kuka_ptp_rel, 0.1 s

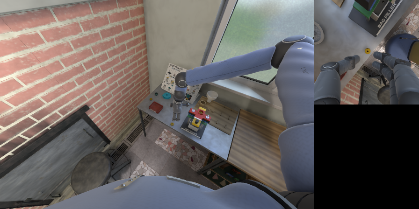R joints 94 31 -119 114 -64 -9 -10, 640 -131 924, 2 -1 -100, -100 0 -2, 35, tips 0 -30 176, 15 28 178, -15 27 178. Torso joints 861. Base. Head 2 50. Camera 135 -3 1672, 64 3 -77, 4 -100 0

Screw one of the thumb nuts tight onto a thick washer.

PTP_REL {A1 -0.59, A2 -0.38, A3 -0.28, A4 -0.52, A5 0.50, A6 -0.39, A7 -2.08}
GRIP(34.9)
